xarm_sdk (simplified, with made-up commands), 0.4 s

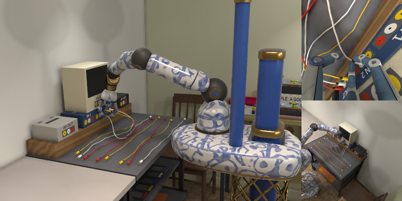R 678 -120 106, 26 -1 -96, 96 0 26, 24, tips 0 -34 147, 11 6 147, -11 6 146. Base. Camera -211 1329 608, 38 -89 -25, -92 -39 -2
arm.set_servo_cartesian([678.1, -120.5, 105.7, 164.7, 0.4, 90.2])
arm.set_gripper_position(145)
arm.move_thumb(0.0, -34.3, 146.8)
arm.move_index(11.5, 6.1, 146.6)
arm.move_middle(-11.3, 6.2, 146.4)
base.move(0.0, 0.0, 0.0)

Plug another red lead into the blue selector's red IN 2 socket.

arm.set_servo_cartesian([667.0, -117.7, 120.5, 165.0, 0.3, 90.7])
arm.set_gripper_position(136)
arm.move_thumb(0.0, -34.0, 146.2)
arm.move_index(10.4, 6.0, 146.6)
arm.move_middle(-10.2, 6.2, 146.9)
base.move(0.0, -0.1, 0.0)
